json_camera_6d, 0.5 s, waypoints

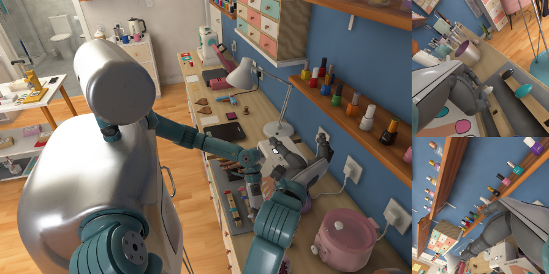R 218 7 604, -9 -69 72, 100 -5 7, 96, tips 15 -12 123, 21 106 124, 4 106 125. L 182 294 969, 9 81 58, -17 -56 81, 9, tips 17 -30 107, 18 -64 108, 7 -44 75. Base. Camera 863, -9 -80 -59
{"right": {"position": [0.218, 0.007, 0.604], "rotation": [0.016, -0.720, -0.694, 0.996, -0.047, 0.073], "gripper": 0.096, "thumb": [0.015, -0.012, 0.123], "index": [0.021, 0.106, 0.124], "middle": [0.004, 0.106, 0.125]}, "left": {"position": [0.182, 0.294, 0.969], "rotation": [-0.981, 0.174, -0.091, -0.175, -0.564, 0.807], "gripper": 0.009, "thumb": [0.017, -0.030, 0.107], "index": [0.018, -0.064, 0.108], "middle": [0.007, -0.044, 0.075]}, "base": [0.000, 0.000, 0.000]}

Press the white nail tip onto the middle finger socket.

{"right": {"position": [0.218, 0.007, 0.604], "rotation": [0.016, -0.720, -0.694, 0.996, -0.047, 0.073], "gripper": 0.096, "thumb": [0.015, -0.012, 0.123], "index": [0.021, 0.106, 0.124], "middle": [0.004, 0.106, 0.125]}, "left": {"position": [0.182, 0.307, 0.979], "rotation": [-0.979, 0.179, -0.098, -0.183, -0.562, 0.806], "gripper": 0.009, "thumb": [0.018, -0.030, 0.107], "index": [0.018, -0.064, 0.108], "middle": [0.006, -0.043, 0.074]}, "base": [0.000, 0.000, 0.000]}
